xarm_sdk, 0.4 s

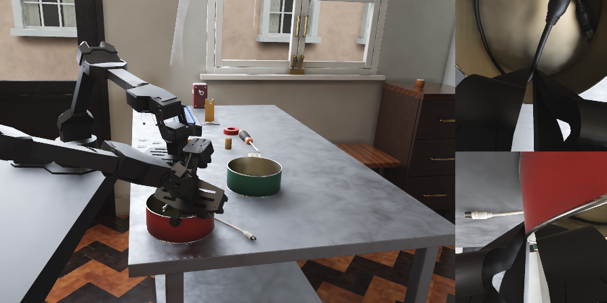R 487 19 51, 42 59 -69, -85 52 -8, 4. L 422 92 61, 12 8 -99, -94 34 -9, 4. Camera 490 -732 447, 4 95 -32, 100 -3 4
right.set_servo_cartesian([486.6, 18.7, 50.7, -173.3, 46.1, -116.6])
right.set_gripper_position(48)
left.set_servo_cartesian([422.3, 92.5, 60.7, -175.0, 6.9, -109.5])
left.set_gripper_position(53)

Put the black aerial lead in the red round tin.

right.set_servo_cartesian([486.4, 18.8, 50.7, -173.4, 46.2, -116.6])
right.set_gripper_position(0)
left.set_servo_cartesian([411.2, 92.7, 63.1, -178.1, 9.5, -90.4])
left.set_gripper_position(0)
